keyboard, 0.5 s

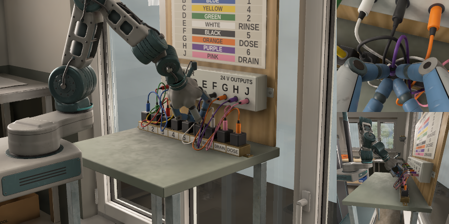R 80 425 1741, 35 77 54, 30 45 -84, 12, tips 0 -19 156, 19 0 156, 0 11 154, -11 0 154. Base. Camera 523, -1 23 97, 100 2 0

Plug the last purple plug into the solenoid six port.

> d6 w8 x12
